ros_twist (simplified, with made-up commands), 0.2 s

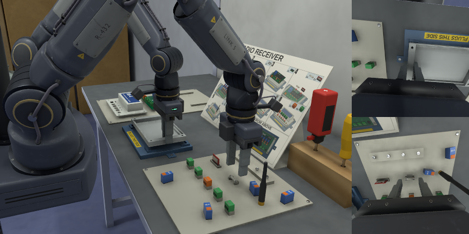R 475 -286 47, 0 0 -100, 0 -100 0, 44. L 382 -63 39, 0 0 -100, 1 100 0, 15. Base. Camera 82 -869 443, 35 86 -37, 93 -37 0

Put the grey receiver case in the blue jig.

right_twist: {linear: {x: 0.000, y: 0.000, z: 0.000}, angular: {x: 0.00, y: 0.00, z: 0.00}}
right_gripper: {position: 0.044}
left_twist: {linear: {x: 0.002, y: 0.001, z: -0.025}, angular: {x: 0.03, y: -0.01, z: 0.04}}
left_gripper: {position: 0.000}
cmd_vel: {linear: {x: 0.000, y: 0.000}, angular: {z: 0.00}}
